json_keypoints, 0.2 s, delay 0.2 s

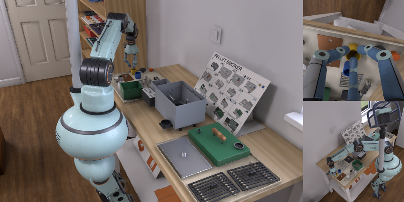R 368 571 67, 1 0 -100, 95 -32 0, 19, tips 0 -18 147, 15 8 147, -15 9 146. Base. Camera -236 -1088 786, 36 79 -50, 91 -41 -1
{"arm": {"points": [367.0, 570.6, 187.1, 349.2, 577.4, 67.0, 386.0, 564.9, 67.2], "thumb": [0.0, -17.5, 146.9], "index": [15.1, 8.2, 146.6], "middle": [-15.2, 8.8, 146.4]}, "base": [0.0, 0.0, 0.000]}

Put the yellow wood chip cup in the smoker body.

{"arm": {"points": [366.9, 570.6, 157.5, 349.6, 577.3, 37.4, 386.4, 564.8, 37.7], "thumb": [0.0, -17.6, 146.9], "index": [15.5, 8.3, 146.8], "middle": [-15.6, 8.7, 146.9]}, "base": [-0.1, 0.0, 0.000]}
